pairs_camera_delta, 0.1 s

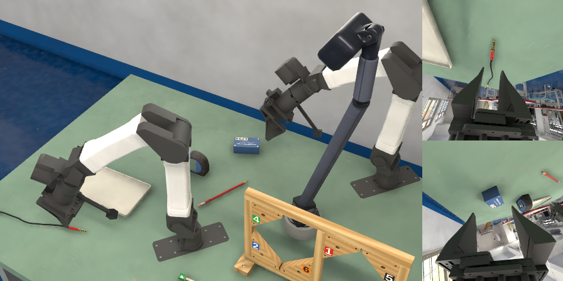R 184 -28 1677, -65 52 55, -26 53 -81, 75. L -381 214 1483, -43 52 74, -36 65 -67, 35. Camera 1189, -4 -74 -67

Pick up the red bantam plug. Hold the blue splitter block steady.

R: position x=-10 y=+9 z=+7 rotation rx=+5.5 ry=-1.4 rz=-5.2 | L: position x=+0 y=+0 z=+0
